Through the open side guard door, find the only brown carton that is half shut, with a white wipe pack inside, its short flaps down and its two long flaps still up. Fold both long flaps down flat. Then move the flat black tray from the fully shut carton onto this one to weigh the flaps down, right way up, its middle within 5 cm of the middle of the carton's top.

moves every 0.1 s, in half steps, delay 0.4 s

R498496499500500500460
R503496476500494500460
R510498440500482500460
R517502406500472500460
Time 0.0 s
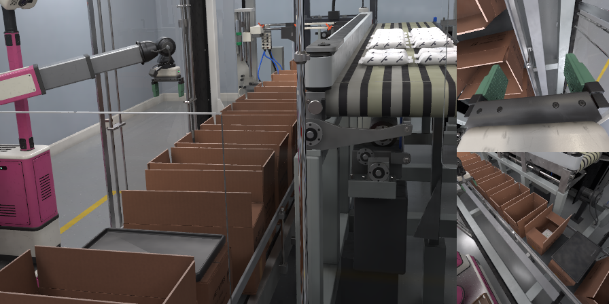C515 R442596836500600500404500527094e418550829

R523504386500464500460
R525504376500462500473
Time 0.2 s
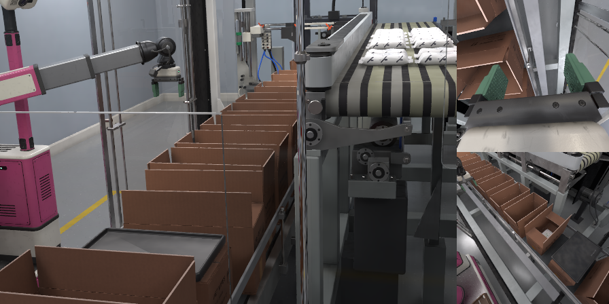C515 R442596835500600500403500526067e418550827

R524502373500460500500
R524502373501460498500
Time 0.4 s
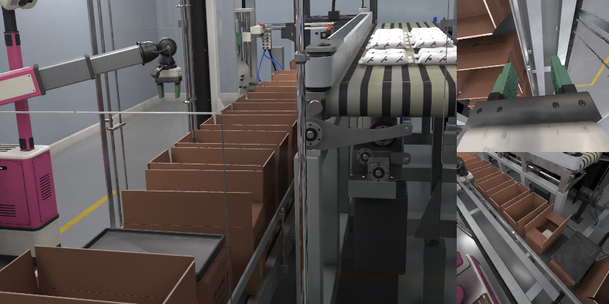C515 R445596822500600500401500513015e420551819

R525504371499460497500
R525504371498462499500
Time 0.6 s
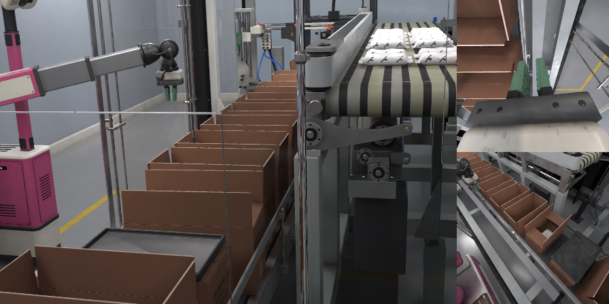C515 R447597813499600500400499502000e423551807

R527504372498462499500
R526504374500460500500
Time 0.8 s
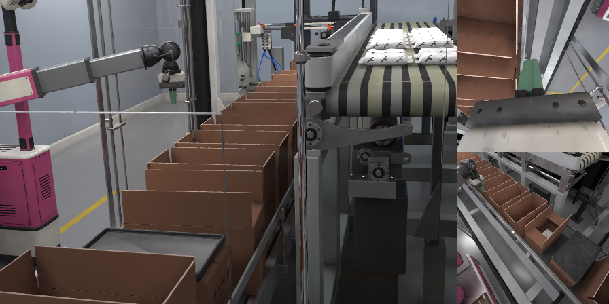C515 R450598799500600501401500487000e425552795

R524504373500460500500
R524504373498460499500
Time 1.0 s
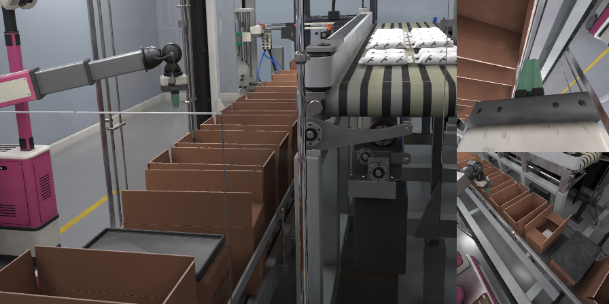C515 R453599786500600500404500473000e428553784

R526504374498462499500
R526506374497462501500
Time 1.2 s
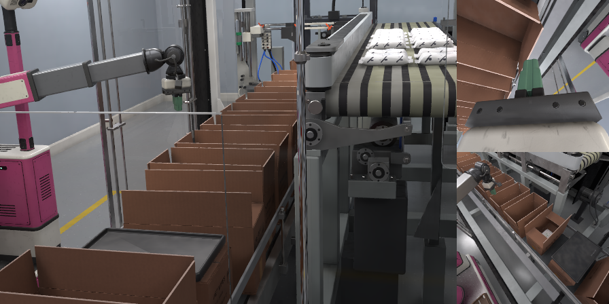C515 R457600769500600501410500456000e431553772

R527506372498460499500
R525506371498460499500
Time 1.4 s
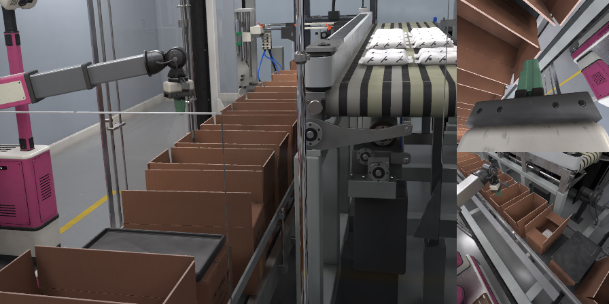C515 R459600759500600501416501446000e434554760

R524506373500462500500
R526508374500462500500
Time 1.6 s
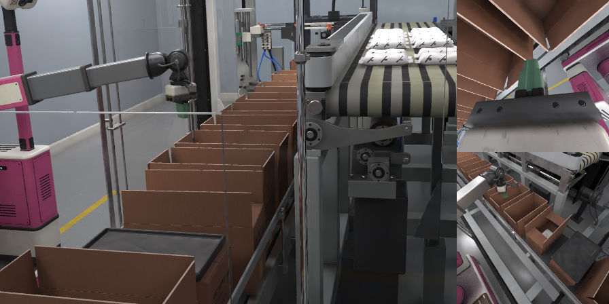C515 R462601746500600500424500435000e437555748

R526510374498460499500
R525514376498460499500
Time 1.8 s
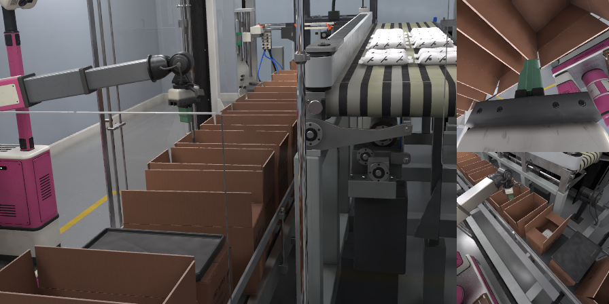C515 R466603729500600500437500422000e440556736

R524520377500460500500
R522532391500464500500
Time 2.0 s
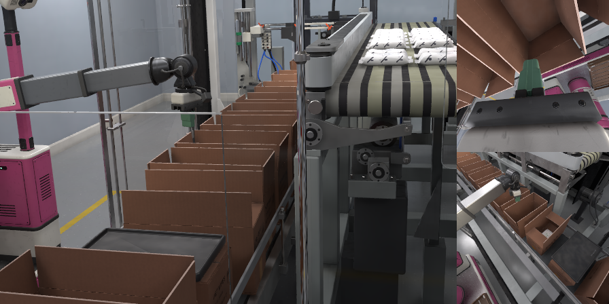C515 R468604719500600501445501416000e443557724

R518542412498470499500
R511534445498480499500
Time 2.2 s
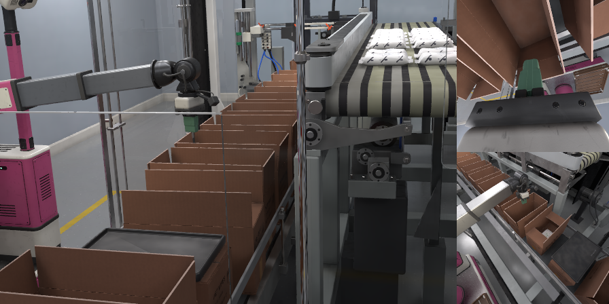C515 R472606702500600501462501408000e446558712

R503516476500490500500
hold
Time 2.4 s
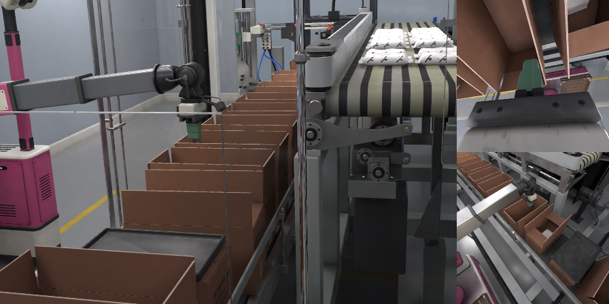C515 R474609694500600501471501404000e450561701

hold
R497494501
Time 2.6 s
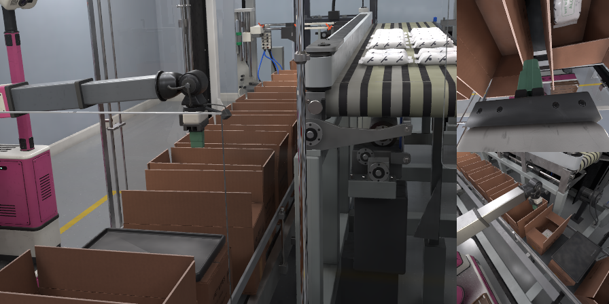C515 R476614687500600500479501402000e451566695

hold
hold
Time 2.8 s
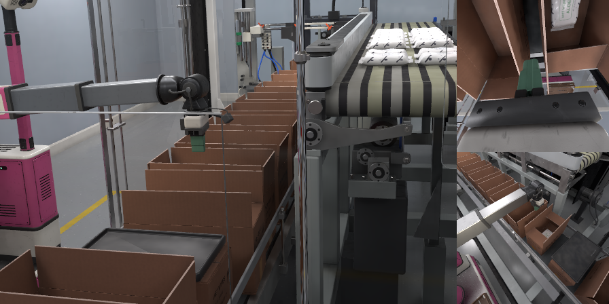C515 R476614686500600501481501402000e452566694

R497492501
hold
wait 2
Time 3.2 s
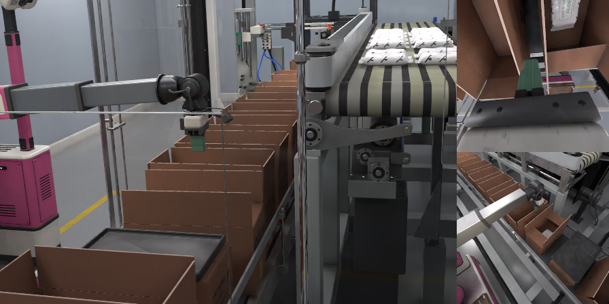C515 R476614687500600501481501402000e451566694

R501536503500502500500
R504576505500504500500
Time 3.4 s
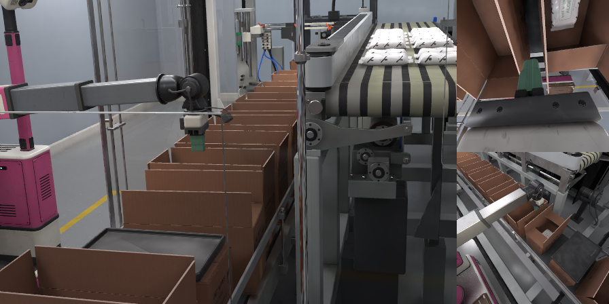C515 R476613687500600501481501402000e451565694

R502588497
R496574483
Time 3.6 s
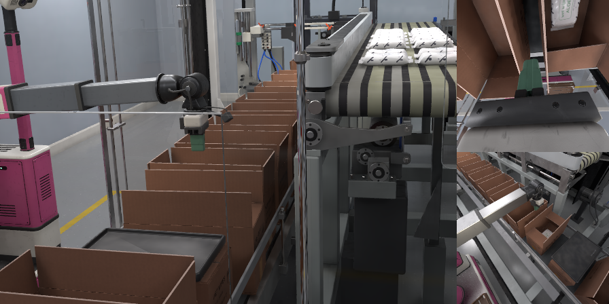C515 R476613687500600501481501402000e451565694

R490548463
R485526445
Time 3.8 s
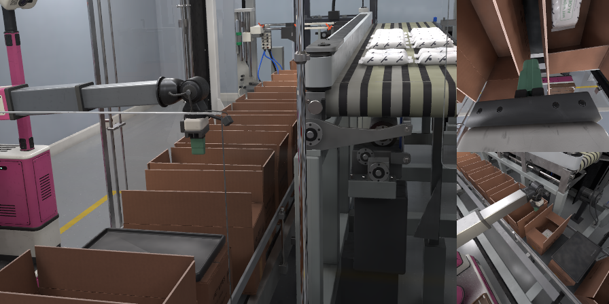C515 R476622687500600501479501402000e452573695

R483520434
R484534433
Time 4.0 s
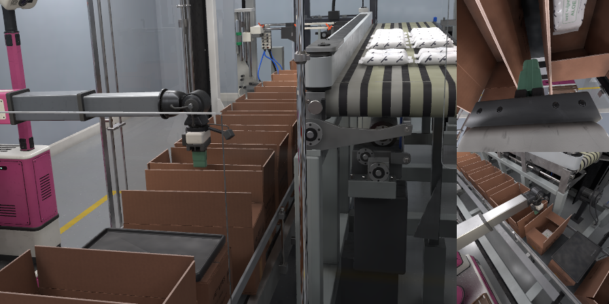C515 R476632685500600501479501402000e452580694

R486546444
R487550454
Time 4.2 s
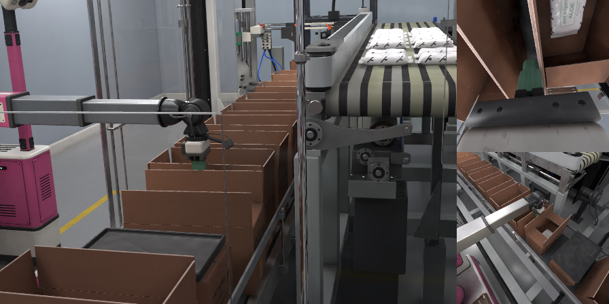C515 R475633680500600501479501402000e451583689

R492546471
R495540482
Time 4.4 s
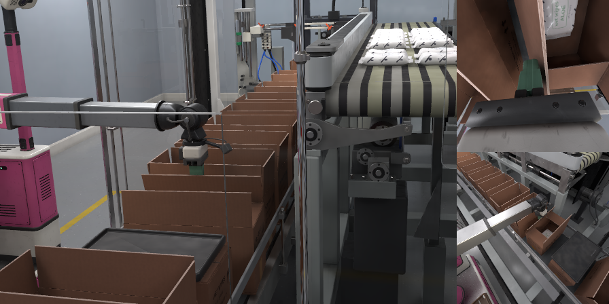C515 R473638672500600501479501402000e450587682

R495530492
R498520496
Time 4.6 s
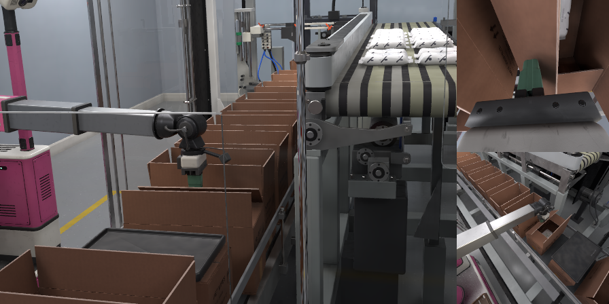C515 R472643669500600501479501402000e449592678

R498508499
hold
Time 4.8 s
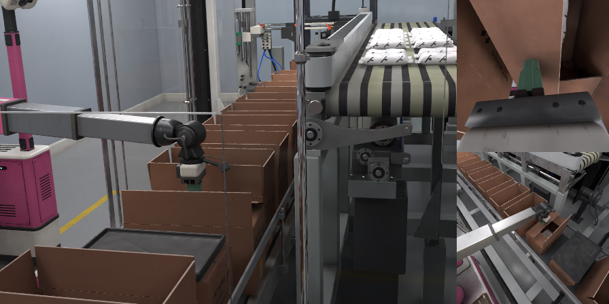C515 R472647667500600501479501402000e448596676

hold
R499474497
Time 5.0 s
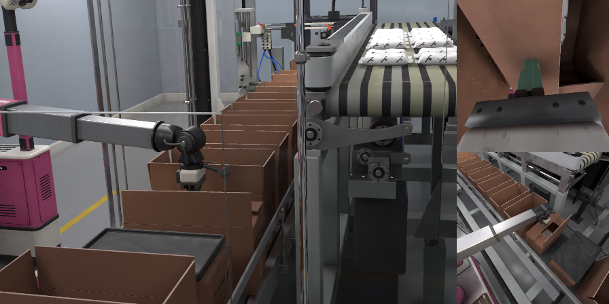C515 R472650666500600501479501402000e448598676

R496450491
R493432474
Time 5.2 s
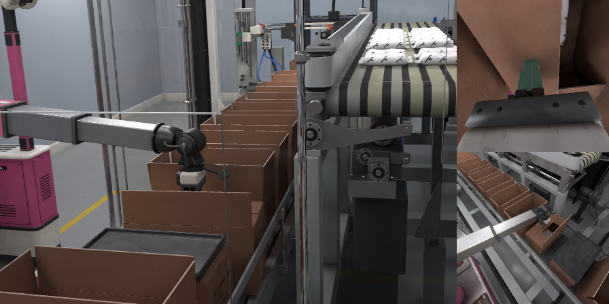C515 R472651666500600501479501402000e448599676

R489426455
R484426443
R483430437
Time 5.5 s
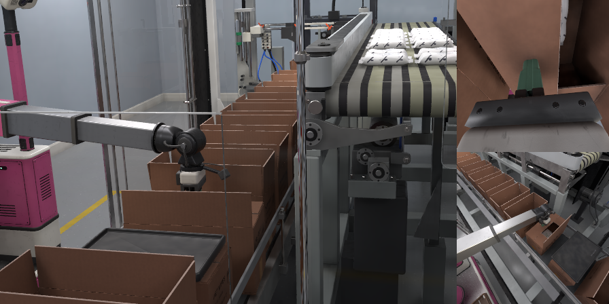C515 R472648666500600501479501402000e448595675

R483438430
R482446424
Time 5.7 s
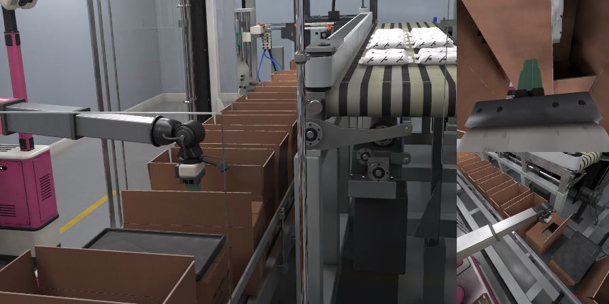C515 R471640662500600501479501402000e447588671

R481458419
R478474415
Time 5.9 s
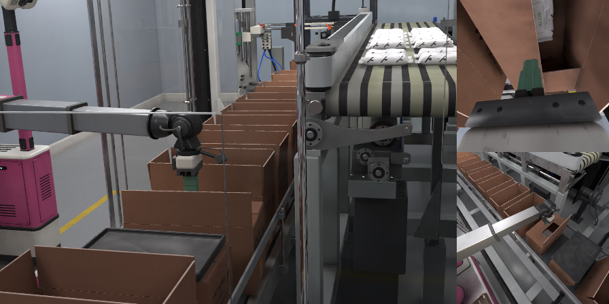C515 R469631654500600501479501402000e446582665

R478492412
R479508418
